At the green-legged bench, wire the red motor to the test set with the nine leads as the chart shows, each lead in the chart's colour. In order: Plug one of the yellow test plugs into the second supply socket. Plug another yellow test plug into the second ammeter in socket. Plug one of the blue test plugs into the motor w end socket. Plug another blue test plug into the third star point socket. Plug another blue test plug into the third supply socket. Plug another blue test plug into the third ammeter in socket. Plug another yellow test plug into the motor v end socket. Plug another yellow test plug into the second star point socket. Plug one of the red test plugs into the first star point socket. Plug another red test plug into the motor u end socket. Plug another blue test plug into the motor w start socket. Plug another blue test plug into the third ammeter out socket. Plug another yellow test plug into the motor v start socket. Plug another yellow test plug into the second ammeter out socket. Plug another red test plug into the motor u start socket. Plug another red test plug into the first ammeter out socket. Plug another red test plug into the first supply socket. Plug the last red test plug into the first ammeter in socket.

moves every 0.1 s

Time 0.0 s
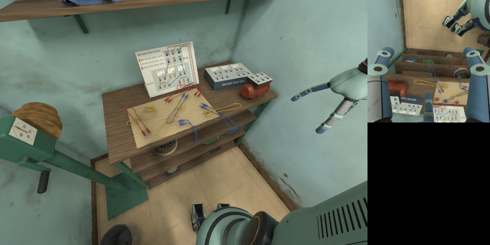C553 R616574317499600500400499499142t500418647i571541647m429541647e560504251

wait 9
Rt500501500i499500500m501500500
Rt500512500i490494500m510494500
R500501500
Rt500510499i491495499m509495499
Rt500507499i491495499m509495499
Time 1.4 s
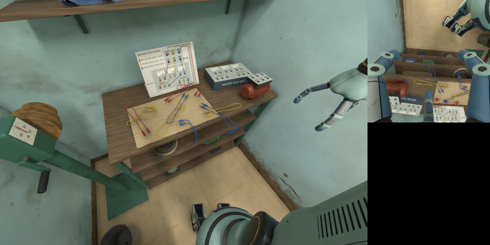C553 R616575317499600500400499499123t500430647i560535647m440535647e560504251

Rt500506500i490495500m510495500
Rt500505500i490494500m510494500
Rt500506500i489494500m511494500
Rt500507500i490494500m510494500 B502499502
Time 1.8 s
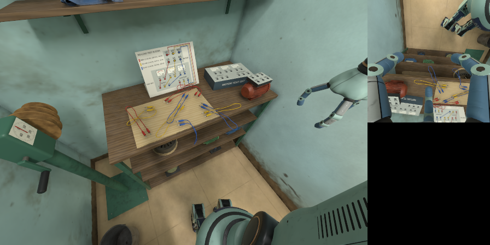C553 R616575317499600500400499499099t500438646i548528647m452528647e560504251

Rt500508500i490494499m510494499 B507495506
Rt500509500i490494495m510494495 B515489513
Rt500509500i490494491m510494491 B523484521
Rt500509500i488493488m512493488 B531479528
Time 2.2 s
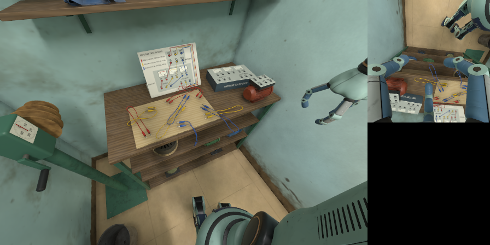C553 R616574317500600500400500499071t500449646i534520642m466520642e561504252

Rt500512495i490494491m510494491 B537476532
Rt500512491i490494495m509494495 B543472537
Rt500512488i492495498m508495498 B546470541
Rt500512491i491494499m510495499 B549468543
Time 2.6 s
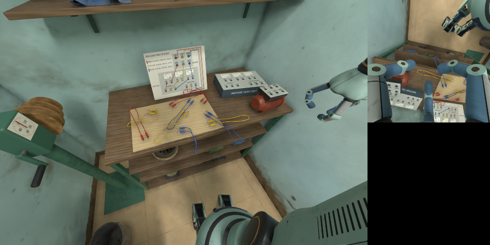C553 R616575317499600500400499499042t500465638i522513633m478513633e560504251

Rt500509495i495497500m505498500 B551467545
Rt500506498i496498500m504498500 B552466546
Rt500505499 B550468544
Rt500504500 B549468543
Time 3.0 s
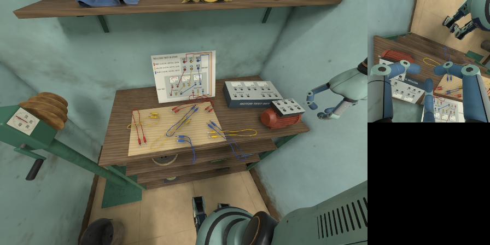C553 R616575317499600500400499499027t500474633i517509633m483510633e562504254

Rt500506500m501499500 B545471540
Rt500506500 B538474535
Rt500501500i499500500 B533478530
Rt500502498i495497497m505497497 B527482525
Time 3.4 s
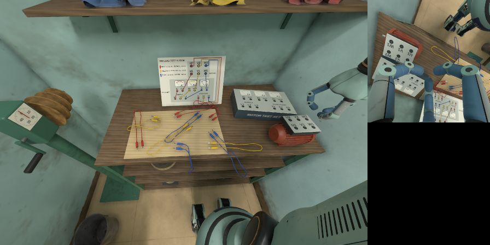C553 R616575317499600499400499499021t500481632i516509632m485509633e560504251

Rt500499500i499500500m501500500 B520486518
Rt500503499i497498498m503498498 B512491511
Rt500506498i494497497m506497497
Rt500502501i502501501m498501501
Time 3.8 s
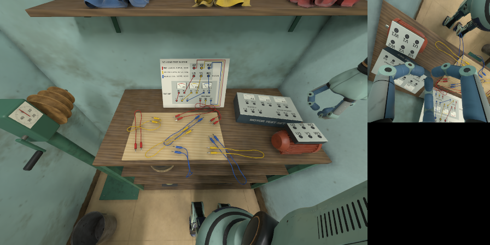C554 R616575317499600499400499499016t500482631i512507631m488507631e560504250

hold
Rt500498502
hold
hold
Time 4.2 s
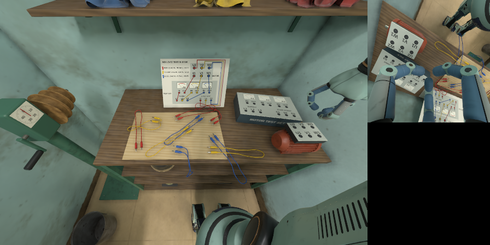C553 R616575317499600500400499499018t500483633i515509632m485509632e560504251

hold
R499500500
R494499500
R488499500500502500500
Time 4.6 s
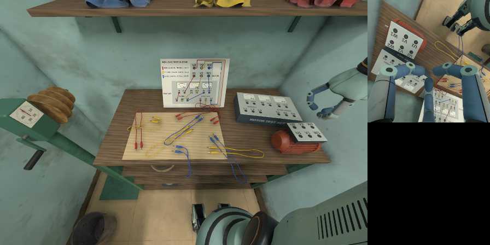C553 R615575317499600500400499499019t500483633i515509632m485509632e560503251

R479507501500510502500
R472518501500520504500
R468526502499531505500
R466530501498540507500
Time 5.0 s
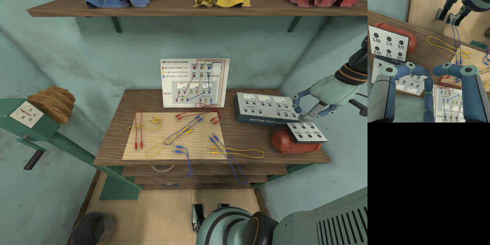C553 R603581318495600500404495529019t500483633i515509632m485509632e557503248

R468529501497543508500
R471528501496544508500
R473527501495544508500
R473526501493545509500
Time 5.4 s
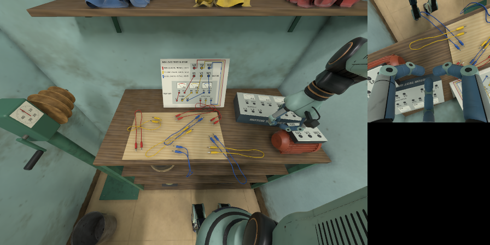C553 R590594318484599500443490582019t500483633i515509632m485509632e557503248

R474524501492544509500
R475524501491543508500
R475525501489544508500
R474525501488543509500
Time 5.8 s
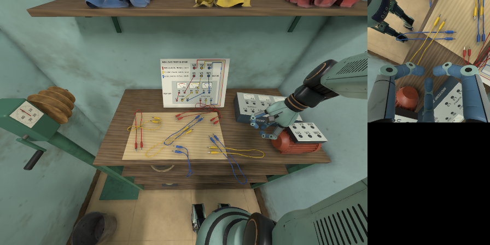C553 R579604319474597501499499600019t500483633i515509632m485509632e558503251

R474524501487542509500
R474524501486542508500
R474526501485542508500
R474528501484541509500
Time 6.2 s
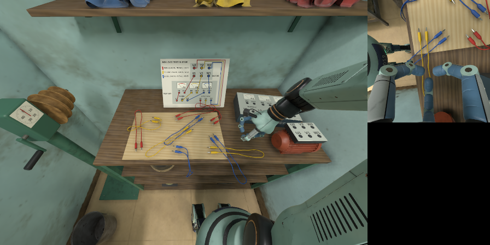C553 R567614319463593501558522579019t500483633i515509632m485509632e559505256

R473530501482541509500
R473532501482539508500
R477533501484534507500
R481533500486528507500
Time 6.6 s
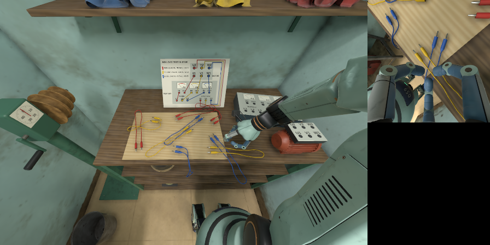C553 R554630320452588502586547518019t500483633i515509632m485509632e562509266

R488528500490519505500
R493521501495510502500
R496512500498504501500
hold
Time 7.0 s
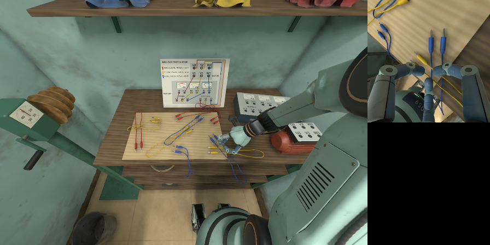C553 R550639320448585502585552496019t500483633i515509632m485509632e564513274

hold
R501500500
hold
R498502500500501500500
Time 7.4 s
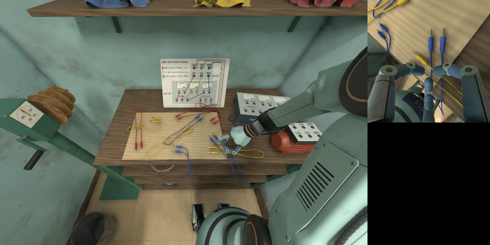C553 R550639320448585503585552496019t500483633i515509632m485509632e564513274

R496503499
R496504499
R496504500500501500500
R496504500
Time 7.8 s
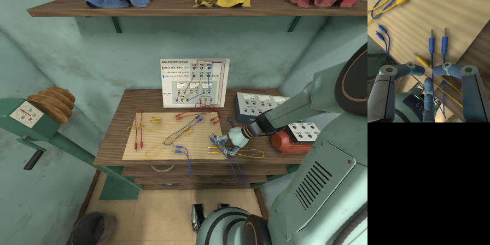C553 R548641319448585503585552494019t500483633i515509632m485509632e564513275

R496503499
R496503499500501500500
R496504499
R496504499500501500500
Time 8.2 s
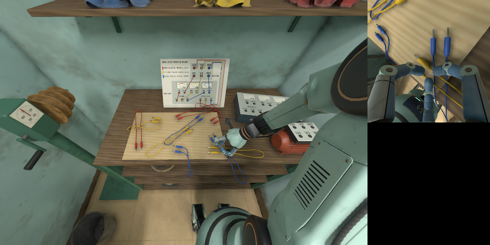C553 R547642319448585504585552494019t500483633i515509632m485509632e564514276

R496504500
R496504500500501499500
R496504499
R497504499
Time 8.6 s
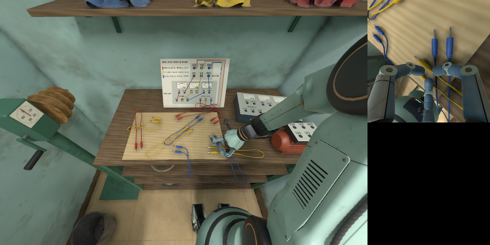C553 R545644319449586504586551492019t500483633i515509632m485509632e563514277

R498505500
R498506501
R499506501
R500505500
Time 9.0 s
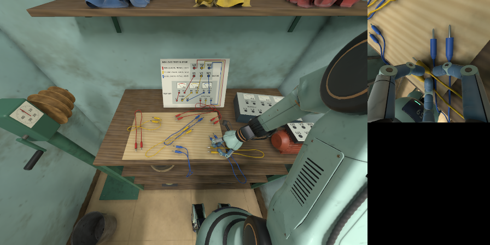C553 R544647319449586504586551492018t500483633i515508632m485509632e563515279

R500499500
hold
hold
Rm499501501
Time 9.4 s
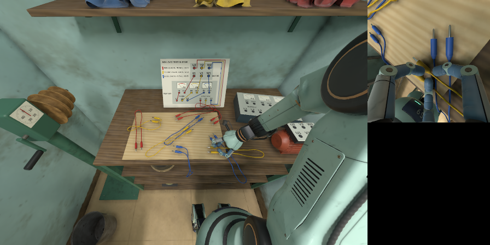C553 R544646319449586504586551492018t500483633i515509632m485508632e563515278

hold
hold
R495500500
R490500500
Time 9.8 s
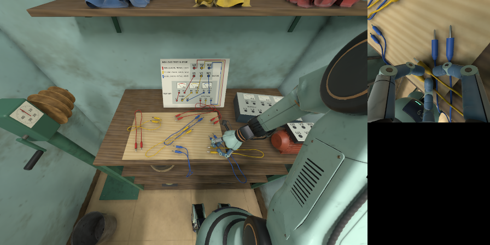C553 R543646319449586504586551492019t500483633i515509632m485509633e563515278

R488500501
R489500501
R493501501i501500501
R497503500
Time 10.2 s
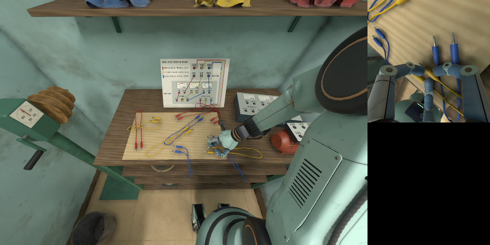C553 R539647319449586504586551492019t500483633i515509632m484509633e561515279

R500502500
hold
hold
hold
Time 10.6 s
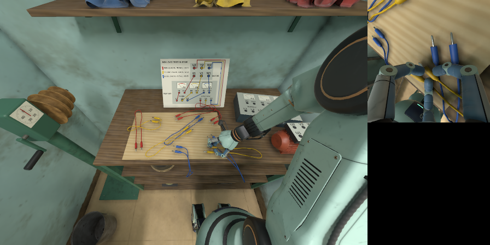C553 R539647319449586504586551492019t500483633i515508632m485509633e561515279

R500501500500500501500t500505500i496498501m504498500
R500502500501500502500
Rt500505500i496498500m505498500
Rt500505500i499500500m505498500
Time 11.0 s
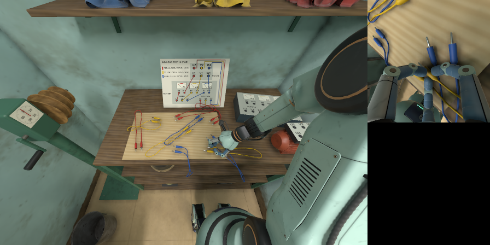C553 R539647319448585505585553493011t500488633i513506633m487507633e561515279

Rt500499500m506498500
Rt500501499i497499499m503499498
Rt500503498i493497496m506497495
Rt500505498i492497496m506497495
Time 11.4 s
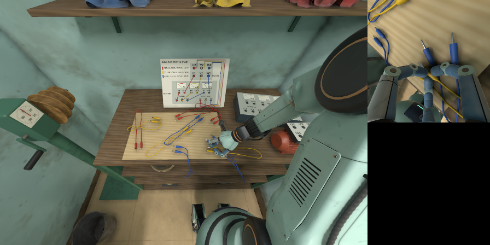C553 R539647319448585505585553493009t500489631i512506633m488506633e562515279

Rt500504498i492497495m507496495
R499500500t500504498i491496495m508496494
R499497500i491496494m509496493
R499493500t500503499i490496494m510495493
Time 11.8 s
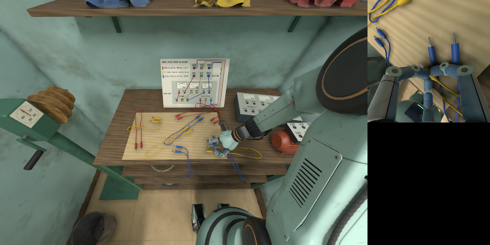C553 R539646319448585505585553493007t500492630i512505633m488506633e561515279

R500487500t500501500i493498495m508497495
R500481500
R500479500
R500480500
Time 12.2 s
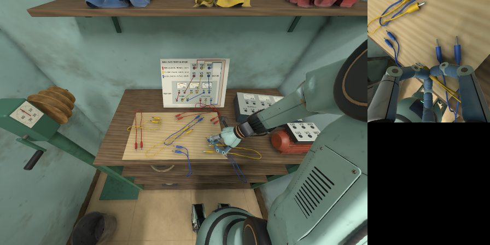C553 R539638319448585505585553493006t500493629i512505633m488506634e560511272

R500487500
hold
hold
R500492501
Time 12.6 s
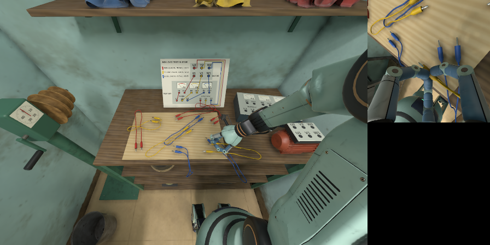C553 R539636319448585505585553493006t500493629i512505633m488506634e559510269

R500482500
R501471500499500497500
R502462502498501494500
R503450504498501490500
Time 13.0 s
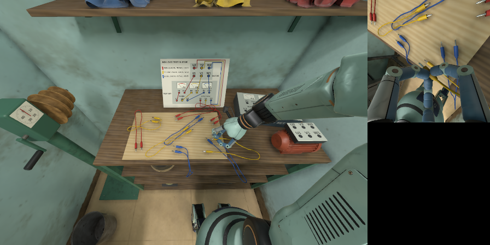C553 R540621320453588504588547491006t500493629i512505633m488506634e557506259

R507444507497501487500i492498495
R516444514496501484500t500501500i491497494m509496493
R525452521496502483500t500502500i490497494m510496493
R536468529496502481500
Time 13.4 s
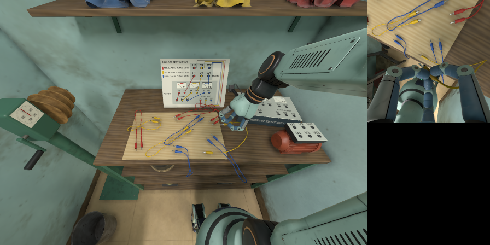C553 R549599327476597501596524487006t500493629i512504633m488506634e554502247

R544486535496502480500
R547500539496502479500i490497493m510495493
R547507539497502479500
R548509539497502479500
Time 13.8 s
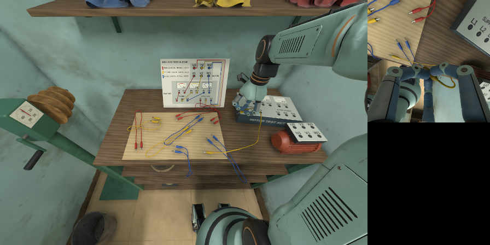C553 R571599343506600495598493484006t500494629i512505633m488506634e556507262

R548509538497502479500
R548510538498501479500
R548512538498501480500
R547518537498501481500
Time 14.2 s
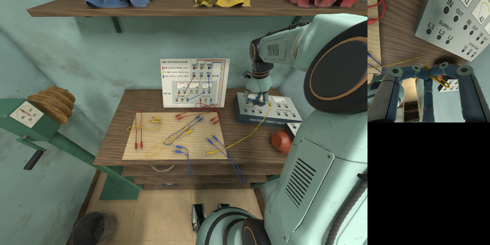C553 R592602359534593491592464482006t500494629i512505633m488506634e559516280

R544525535498501482500
R532532526499501486500
R520537516499500489500
R511534508500500493500
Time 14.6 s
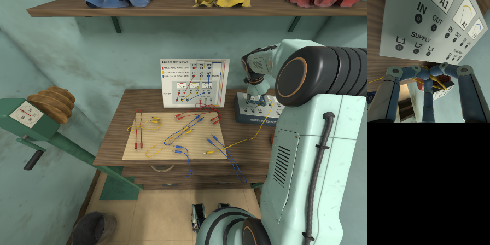C553 R605615369551585488583447481006t500494629i512505633m488506634e561528296

R504526504500500496500
R501514501
R500506500t500499501i492498495m508497494
hold
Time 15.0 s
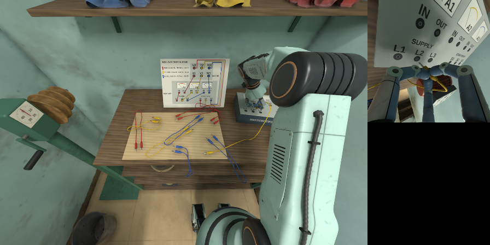C553 R606620369553584488582446481006t500493629i512505633m488505634e561531299

hold
hold
hold
R500502500
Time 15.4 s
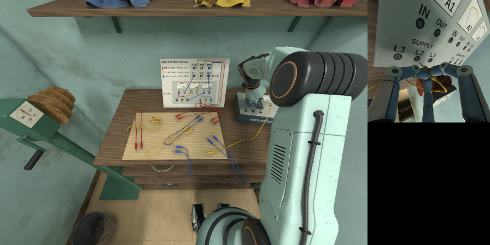C553 R606620369553584488582446481006t500493629i512504633m488505634e561531299

R500504500
R500506500
R500506500
R499506501
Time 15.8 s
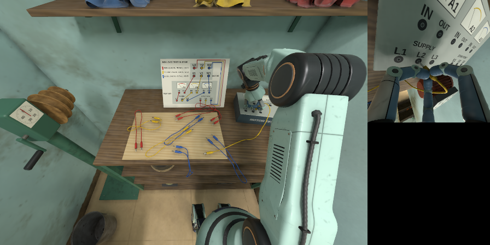C553 R606623369553584488582446481006t500493629i512504633m488505634e561532299

R499506501
R500505500
hold
R500501500
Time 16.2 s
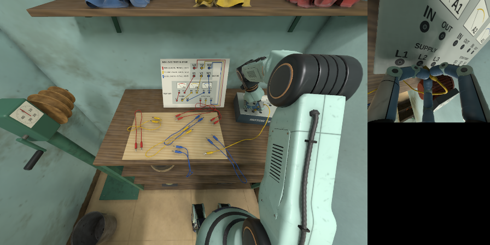C553 R606624369553584488582446481006t500493630i512504633m488505634e561533300

hold
hold
Rt500501500i491498494m510497494
R498500500t500502499i489497492m511497492
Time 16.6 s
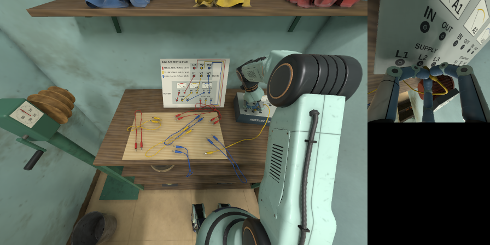C553 R606625370553584488582446481006t500493630i512504633m488505634e561533300

R495499500m512496492
R494499500
R494500501
R496502501
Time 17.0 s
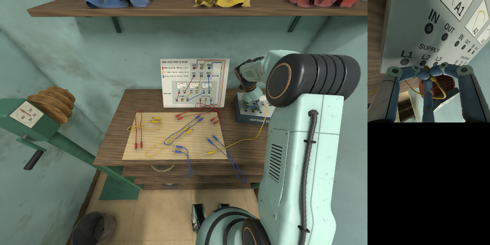C553 R603624370553584488582446481006t500493629i512504633m488505634e560533300

R498504500
R499506500
R499507500t500503499i487496491m513495491
R500508500i486495490m514494489
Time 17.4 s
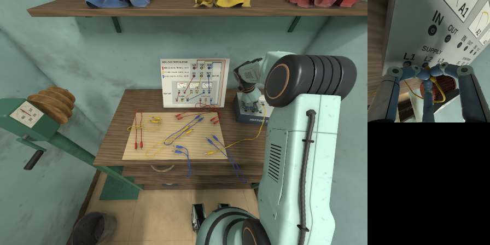C553 R603626370553584488582446481006t500494629i512505633m488505633e560533301

Rt500504498i485494489m515494488
R500504500500500500500t500503499m515494489
R500503500i485494489
hold
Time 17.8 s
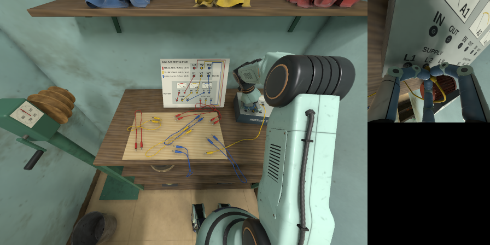C553 R603627370553584488582445481006t500494629i512505633m488506634e560534301

R500500500
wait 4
R500500500
hold
hold
hold
Rt500502499i490497493m510496493
R500502500t500501500i498499499m502499499
Rt500498500i502501500m498501500
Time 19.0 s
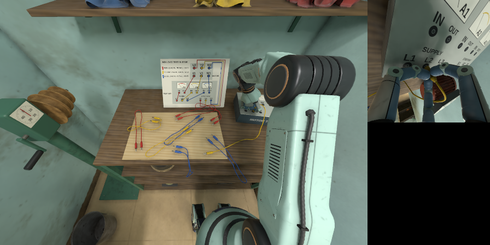C553 R603627370553584488582445481006t500494629i512505633m488506634e560534301

Rt500496500i504502500m497502500
R501502500t500491501i506504500m494504500
Rt500491502i504504499
Rt500493503i501502500m498502500
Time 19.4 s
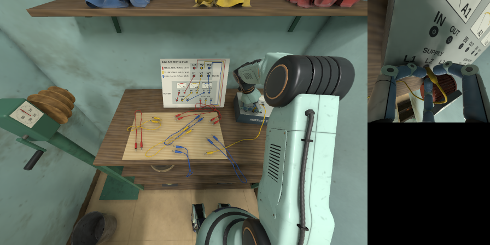C553 R603627370553584488582445481020t500485631i517509633m483509633e560534301

Rt500496502m500501499
R500499500501500501500m501500499
R501498500501500505500t500498501
R502496499502500510500t500498501
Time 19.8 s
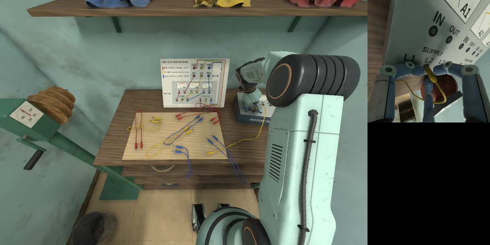C553 R603627370550586489583448481021t500482632i517509633m483509633e561533300

R503497499503500515500i500501500
R505498499504500518500
R505497500505500519500
R504497500504500516500
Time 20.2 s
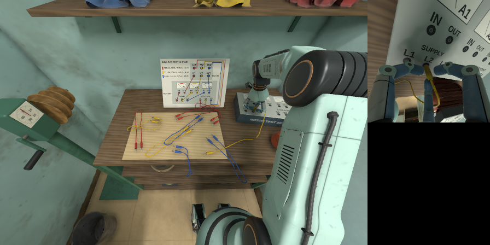C553 R604626370528596494593472479022t500481633i517510633m483509633e567530297

R502499500502500509500
hold
hold
Rt500504500i496498500m503498500
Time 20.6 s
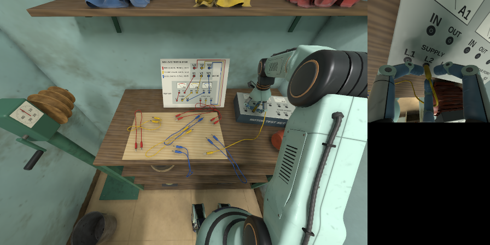C553 R604626370520598496595480478022t500481633i517510633m483509633e569530296

Rt500505500i495497500m505498500
Rt500505500m505498500
Rt500504500i495497500m505498500
Rt500504500i495497500m504497500
